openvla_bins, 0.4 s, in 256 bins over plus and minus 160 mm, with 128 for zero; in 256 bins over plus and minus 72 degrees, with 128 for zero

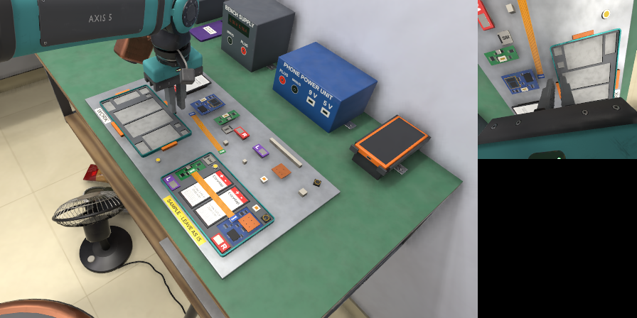R -138 -120 769, -8 65 75, -78 43 -45, 12. Camera 561, 8 -65 -75

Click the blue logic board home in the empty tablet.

138 118 136 128 128 128 54
